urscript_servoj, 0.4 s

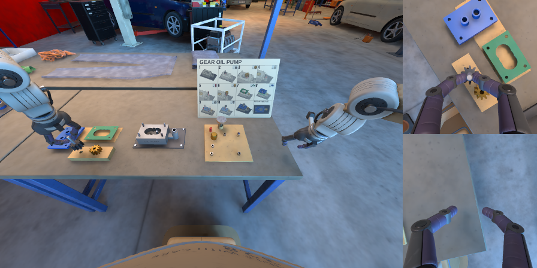R joints 102 56 -107 106 -70 -17 -117, 455 -390 57, 34 -9 -94, -25 -97 0, 44, tips 0 -31 146, 0 30 147. L joints 124 52 -132 92 -75 -3 -85, 442 517 113, 18 31 -93, 86 -50 0, 6, tips 0 11 145, 0 -12 145. Torso joints 430. Base. Head 0 48. Camera 107 1 517, 67 0 -75, 0 -100 0
servoj([1.7718, 0.9774, -1.8699, 1.8561, -1.2229, -0.2884, -2.0437]) # right
rq_move(167) # right
set_thumb([0.000, -0.031, 0.146]) # right
set_index([0.000, 0.030, 0.147]) # right
servoj([2.1607, 0.9099, -2.3074, 1.6049, -1.3069, -0.0524, -1.4822]) # left
rq_move(242) # left
set_thumb([0.000, 0.011, 0.145]) # left
set_index([0.000, -0.012, 0.145]) # left
set_torso([0.430])
set_base([0.000, 0.000, 0.0000])
set_head([0.0024, 0.8386])

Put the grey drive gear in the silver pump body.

servoj([1.7714, 0.9772, -1.8699, 1.8552, -1.2223, -0.2882, -2.0444]) # right
rq_move(166) # right
set_thumb([0.000, -0.031, 0.145]) # right
servoj([2.1969, 0.8034, -2.2245, 1.6308, -1.2887, 0.0778, -1.7590]) # left
rq_move(255) # left
set_thumb([0.000, -0.002, 0.139]) # left
set_index([0.000, 0.008, 0.136]) # left
set_base([0.000, 0.000, -0.0001])
